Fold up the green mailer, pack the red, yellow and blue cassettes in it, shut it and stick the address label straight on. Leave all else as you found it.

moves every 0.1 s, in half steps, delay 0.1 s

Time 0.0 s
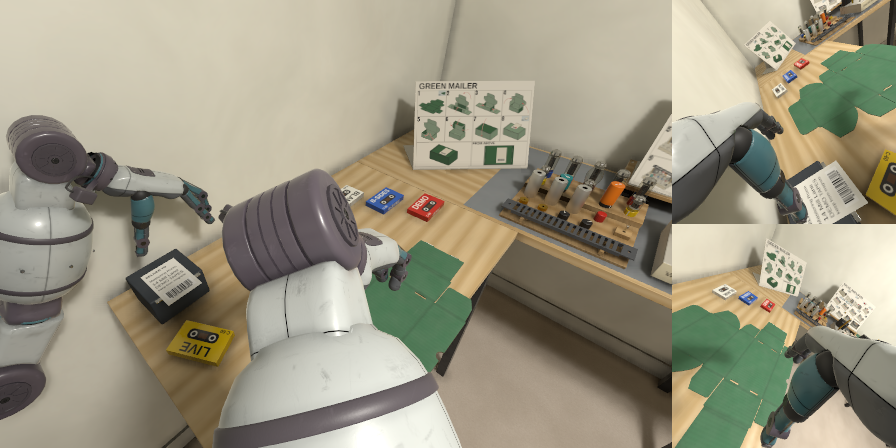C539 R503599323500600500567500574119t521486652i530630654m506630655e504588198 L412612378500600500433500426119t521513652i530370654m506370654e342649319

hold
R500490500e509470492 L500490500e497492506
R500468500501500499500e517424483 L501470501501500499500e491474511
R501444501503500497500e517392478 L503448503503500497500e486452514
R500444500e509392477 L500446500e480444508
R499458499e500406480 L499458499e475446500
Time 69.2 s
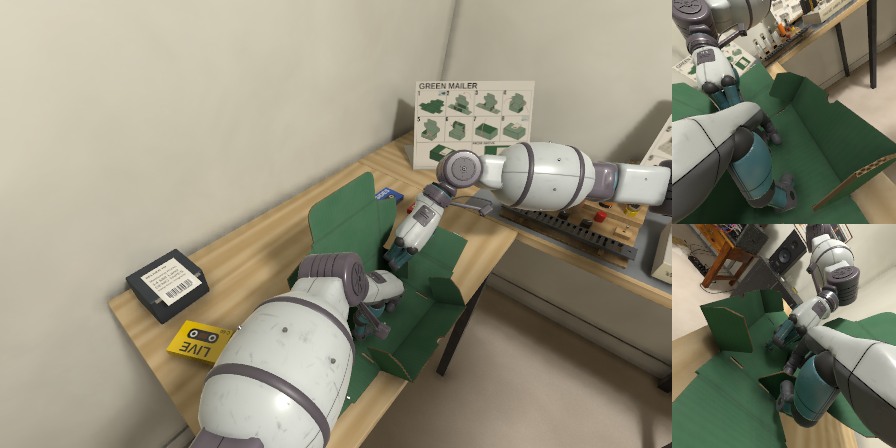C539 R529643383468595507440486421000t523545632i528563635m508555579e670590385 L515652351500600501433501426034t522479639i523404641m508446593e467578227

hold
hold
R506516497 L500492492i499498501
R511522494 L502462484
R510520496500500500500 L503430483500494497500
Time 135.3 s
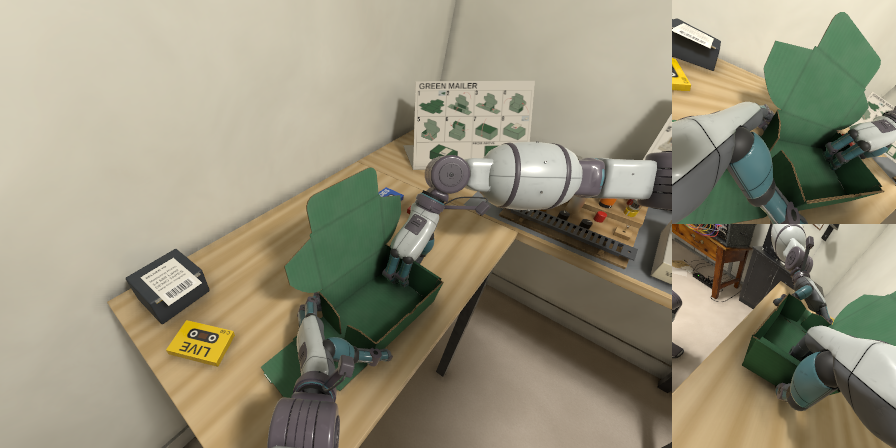C539 R536649380500600500428499430005t522547652i529573653m506573653e663587388 L502645344566547559569494428119t520529642i530351639m506355645e479598181

R500500500
hold
Li500501501
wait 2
Lt500499500i500501500
Lt500501500i500500499m500499500
Lt500501499i500499499m500499499
R500502500 Lt500502499m500498498
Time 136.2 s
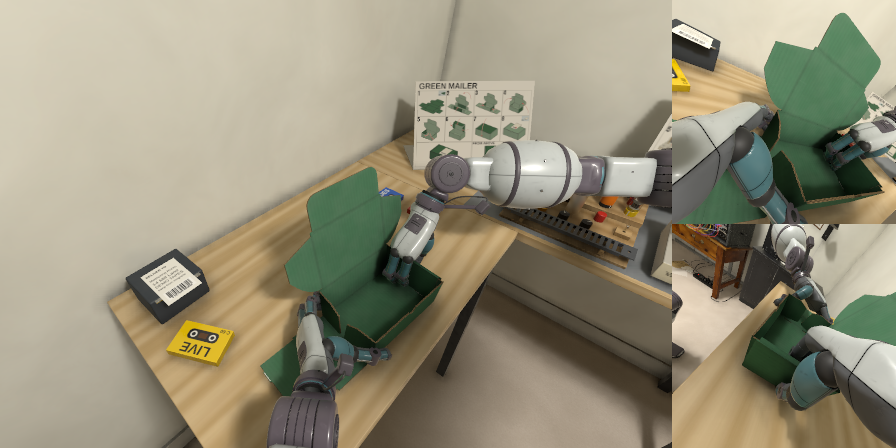C539 R536649380500600500428500430005t522547652i529573653m506573653e664586388 L502645344566547559569494428119t520529642i530351639m506355645e479598181

Lt500502499i500498498m500498498
Lt500505498i500496497m500496497
Lt501507493i500493494m500492494
Lt503506492m500492493
Lt504503494i500497497m500494495
Lt508501496i500499500
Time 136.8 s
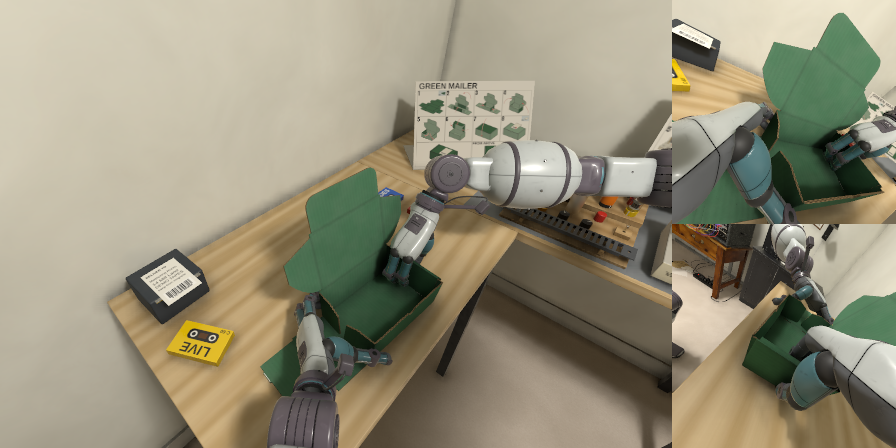C539 R536649380500600500428500430005t522548652i529573653m506573653e663586388 L502645344566547559569494428119t515536638i530344633m506347638e479598181

Lt508499498i500501501
L497502500i500502503
L480496486503500506500t506500498i500502502
L461490466506500511500t506502498
L445484450507500516500t504504496
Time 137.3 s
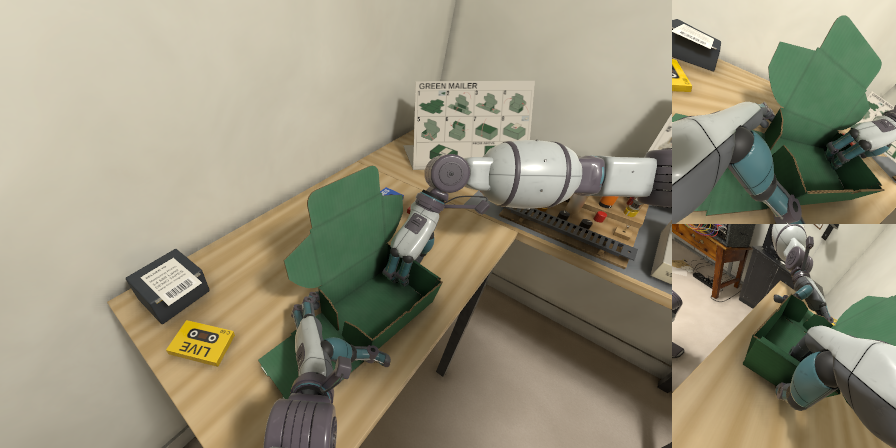C539 R536649380500600500428500431004t522548652i529573653m506572653e664586388 L500645343566547559569495427119t522535636i530344635m506345636e478595180

L442482442503502517500t500505497
L441472434494506520500t497504498
L444462429484510524500
L457456430480512528500e471396456
L474456436477512528500e488424456
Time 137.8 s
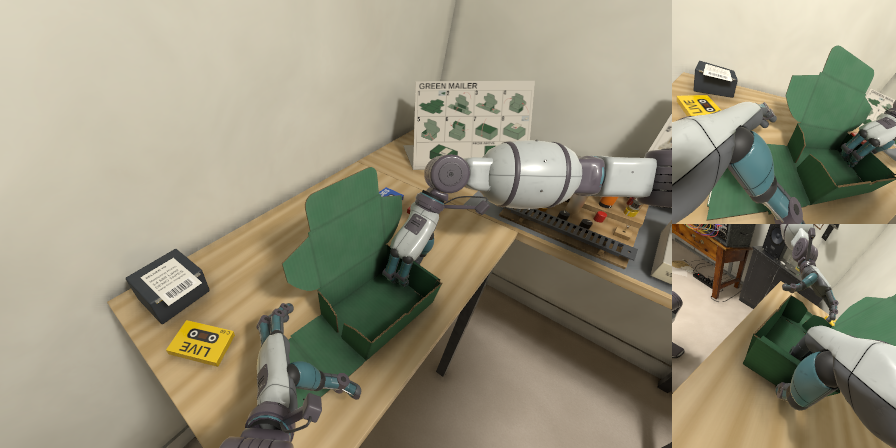C539 R536649380500600500428500430004t522548652i529573653m506572653e663586388 L485639327559559556566506425119t522539634i530345635m506345636e469574169

L492456446476512530500e493442465
L500454458477512531500
L507462468480512525500
L507472476484510518500
L504484487490506510500
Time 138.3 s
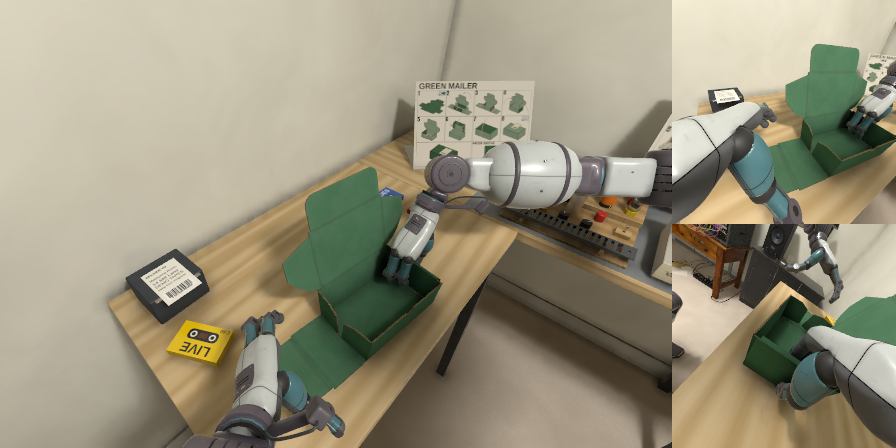C539 R536649380500600500428500430004t522548652i529573653m506572653e663586388 L481629313545581537557506418119t521540634i530345635m506345636e468559160

L501496496496502504500
L500500500
hold
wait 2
L501500501
hold
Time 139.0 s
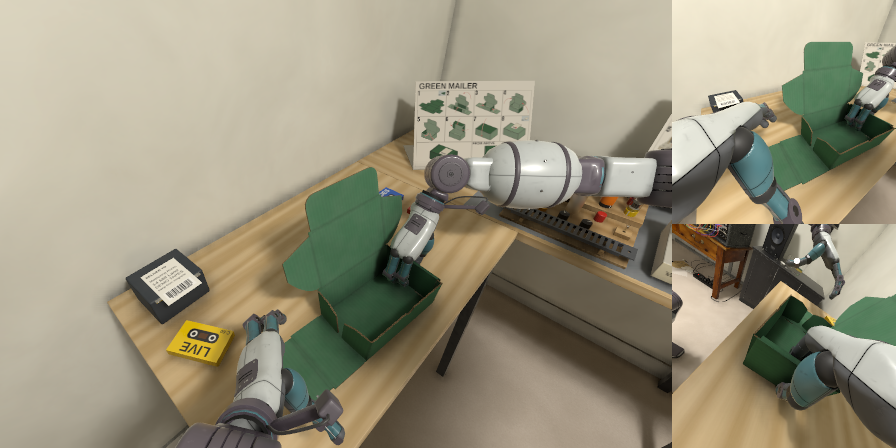C539 R536649380500600500428500430004t522548652i529573653m506572653e663586388 L482627311542585533554505416119t521540634i530345635m506345636e467557159

hold
hold
Lt506496503i501499500m500499500
Lt540471512i502494497m500493500
Lt573433505i504488493m500482499
Lt577396481i506481487m501475495
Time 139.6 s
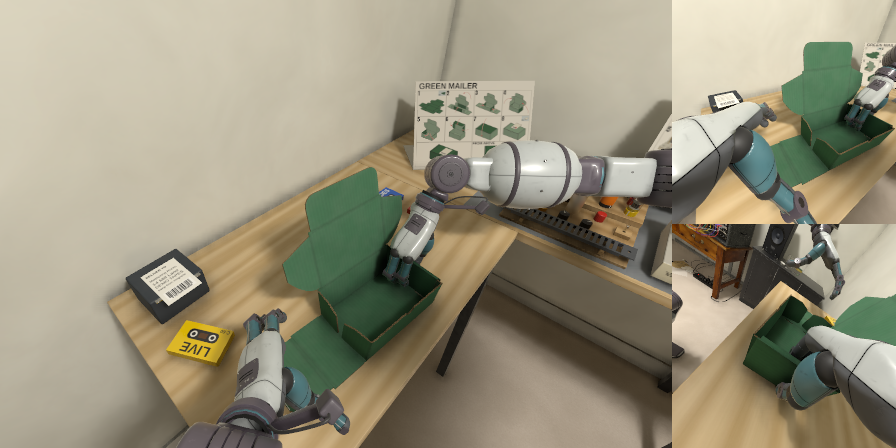C539 R536649380500600500428500430004t522548652i529573653m506572653e663586388 L482627311542585533554505416119t544526642i531341633m506340636e467557160

Lt538378455i506485488m501478493
Lt484393451m501484491
Lt466433467i502497496
Lt469471488
Lt486491497
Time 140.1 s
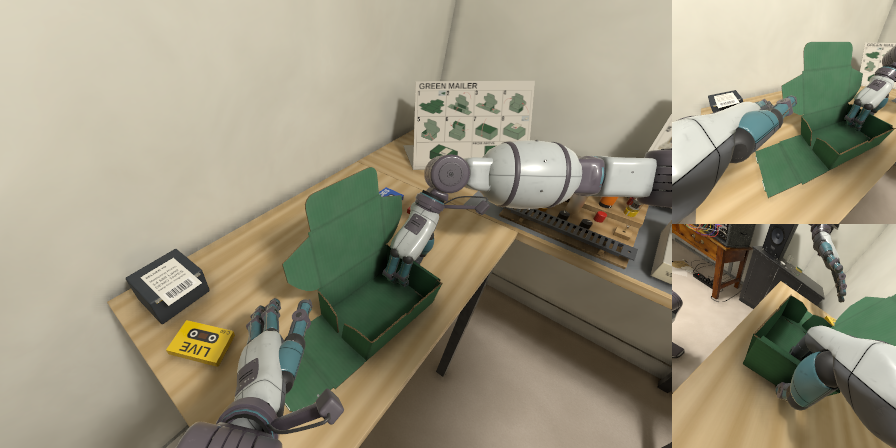C539 R536649380500600500428500430004t522548652i529573653m506572653e663586388 L482627311542585533554505416040t583377592i538324620m507310626e467557160

L514500506501506504500t493497501
L539502514503518509500
L562502523506530511500
L569500527508534514500
L570500529507534516500t501500500
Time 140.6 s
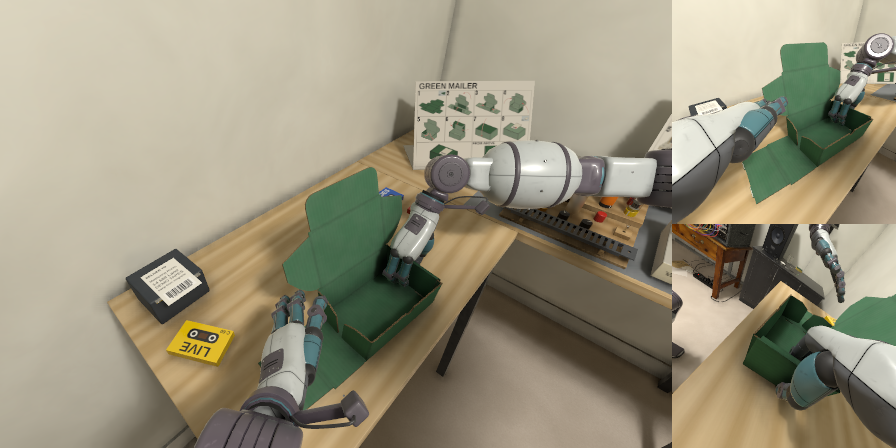C539 R536649380500600500428500430004t522548652i529573653m506572653e663586388 L491627314541586529541511409035t573372592i538323619m507310625e466558163

L571502526506534514500
L571500526506534514500e484498549
L571500526507534516500
L572500527507536516500
L572504527506536514500
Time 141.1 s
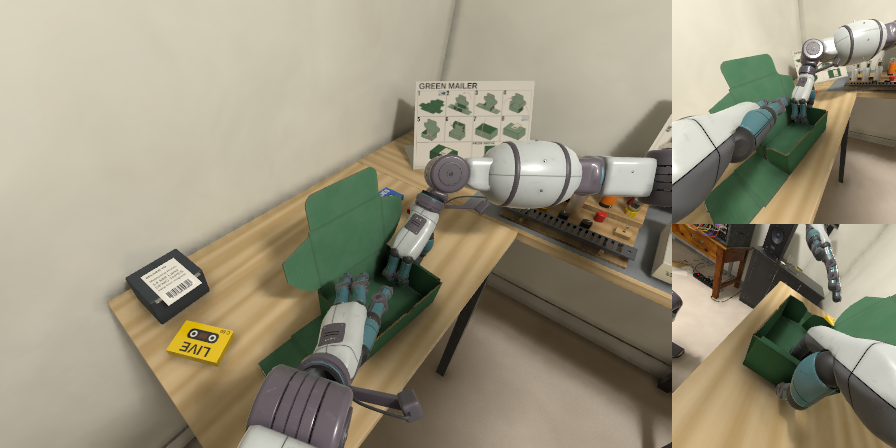C539 R536649380500600500428500430004t522548652i529573653m506572653e663586388 L509628321536591522509520402036t575373592i538323619m507310625e463560175

L568506532507534513500
L563510536507534513500
L559512543507534516500e487500583
L558516547507534516500
Rt501519493i500488496 L558522553506534514500
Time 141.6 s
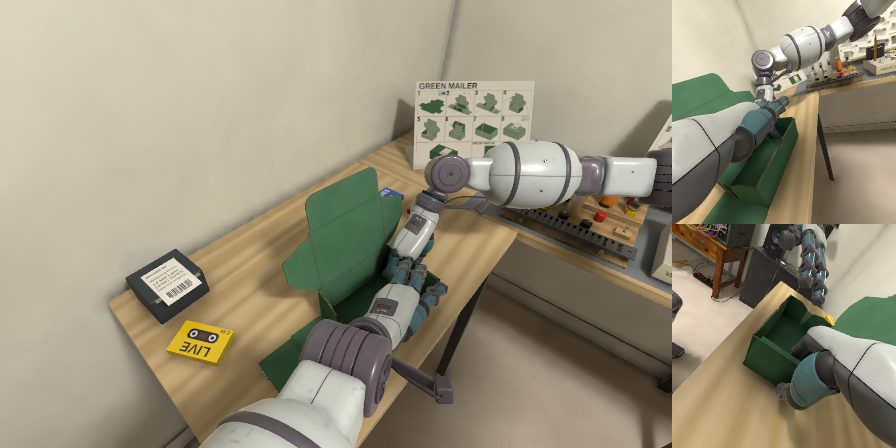C539 R536649380500600500428500430004t522548652i529573653m506572653e663586388 L526630330529594517474525406036t575373592i538323619m507310625e459561193

L558526558506534514500
L559532566506530511500
L560540573506520509500e516526608
L555546573503510506500e523530598
L545544565501504501500e525532579
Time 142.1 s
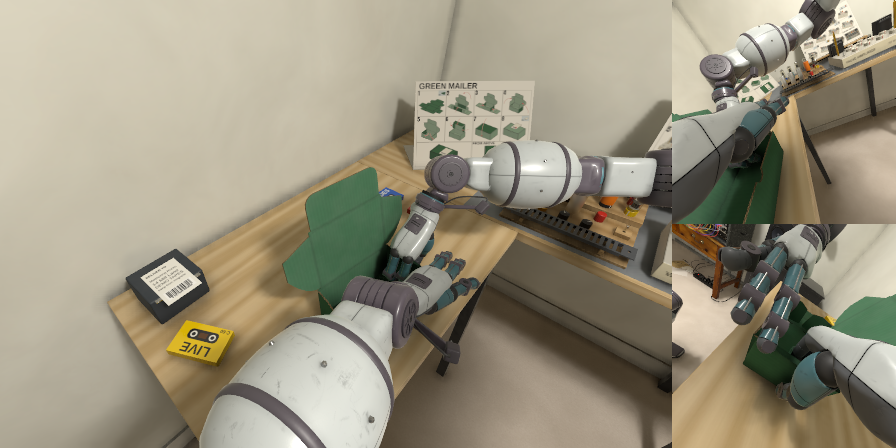C539 R536649380500600500428500430004t522549652i529573653m506573653e663586388 L541639347523596514449524417036t575373592i538323619m507310625e461564220

L526540553
L512540538
L500534528
L496530524
L494522517
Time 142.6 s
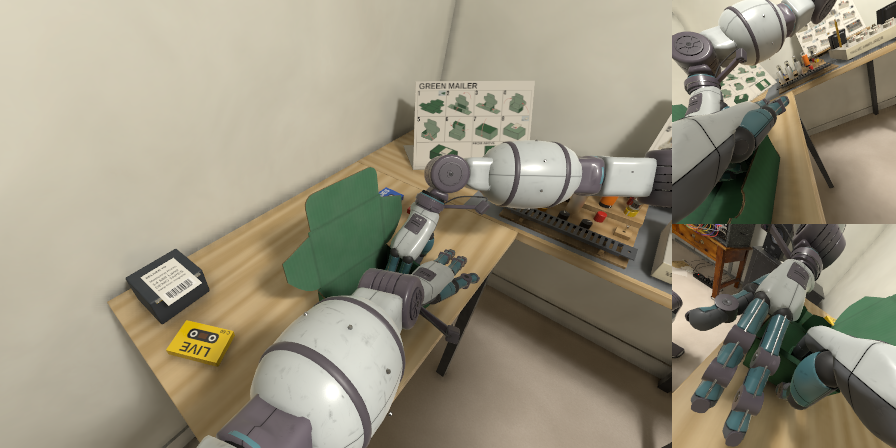C539 R536649380500600500428500431004t522549652i529573653m506573653e663586388 L546649358523596514449524418036t575373592i538323619m507310625e466572235

hold
L499502501
hold
hold
Rt500513495i501491497m500497499 L497512503
Rt500509497i501494498m500498499 L497522506
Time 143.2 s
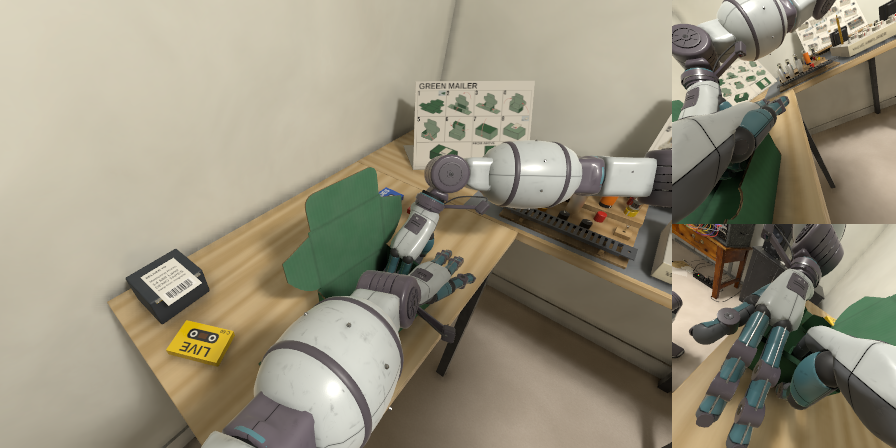C539 R536649380500600500428500431004t522549652i529573653m506573653e663586388 L546651360523596514449524418036t575373592i538323619m507310625e467573237

Rt499506498i500496499m500499500 L497526506500498500500
Rt499505499i500497499 L497520506
Rt499503499i500498499m499500500 L497520503
Rt499503499i500498500 L497522500
Rt499502499 L497526500m499501501
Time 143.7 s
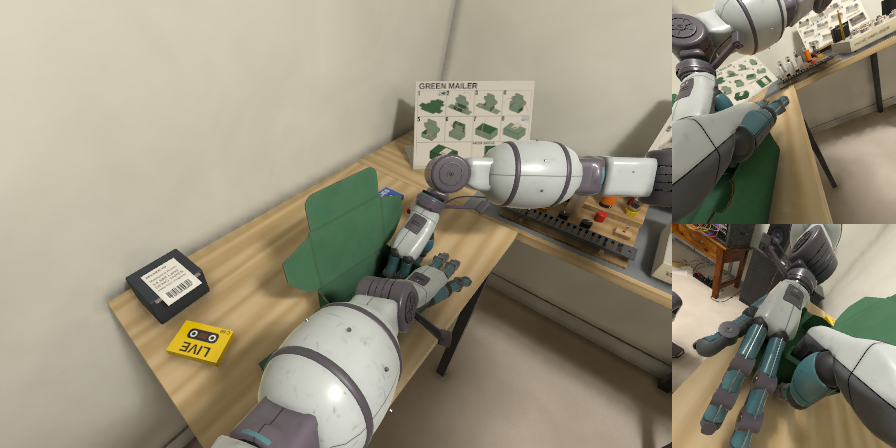C539 R536649380500600500428500431006t521547652i530574653m506573653e663586388 L545655361523596516449525418036t575373592i538323619m507310625e469576237

Rm501500500 L499530499e503504509
Rt500502500 Le503504509
Rt501502500i500498499
Lt499499500m499502502
hold
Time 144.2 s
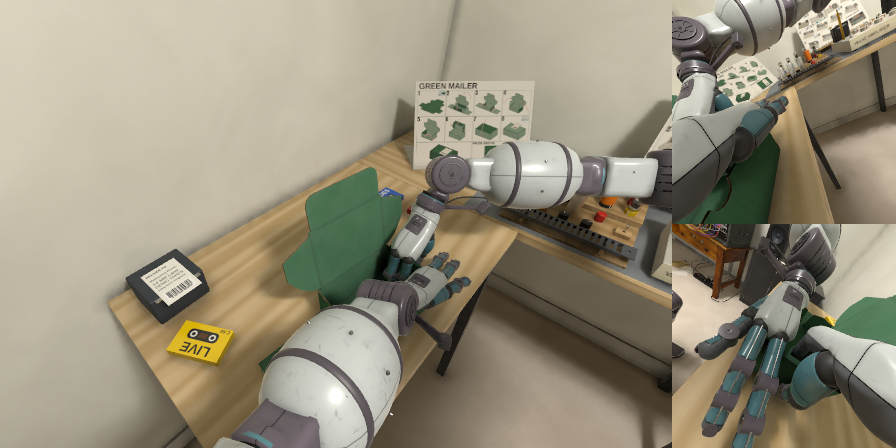C539 R536649379500600500428500430007t520547653i530574654m506574653e663586388 L545656362522596518449527418036t574373592i538323619m506310625e469576237

hold
L499532496m499502503
L499538496t501500500
Rt502502500 L499540496t501500500
L499542496
Lt501500500m500503503
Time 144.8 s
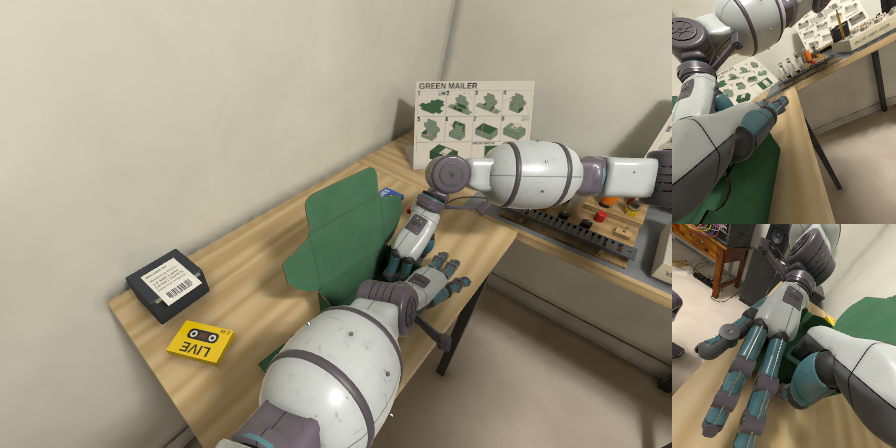C539 R536649379500600500428500430007t520547653i530574654m506574654e663586388 L545656362522596519449528419036t575373592i538323619m506310625e469576237

Lt499500500
hold
L500542494t499500500m500502503
Lt498499500
Lt498499500
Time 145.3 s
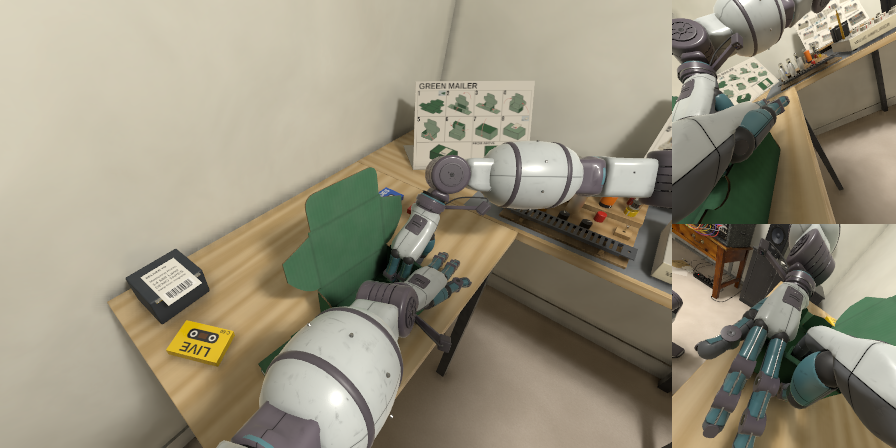C539 R536649379500600500428500430007t521547653i530574654m506574654e663586388 L545656362522596520449528419036t575373592i538323619m506310625e469577237

hold
hold
L500542497494500497500t499500500
L500540503503498497500
L500540506507498496500
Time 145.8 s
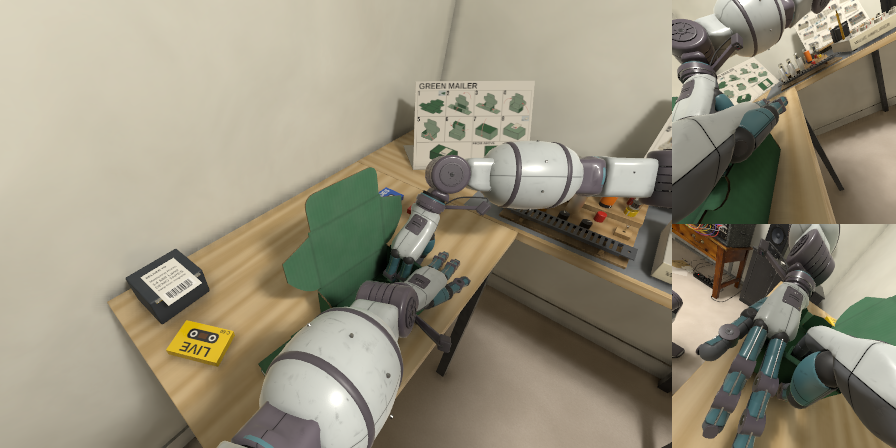C539 R536649379500600500428500430007t521547653i530574654m506574654e663586388 L545656362522595521449529419035t573372592i538323619m506310626e469577237

L500540506509498494500t499499500
L500540506507498496500m499503503
L501540504506500494500i500500501
Lt499499500i499501502
Ri500498500 L504540501t500500499i499501501m500500499
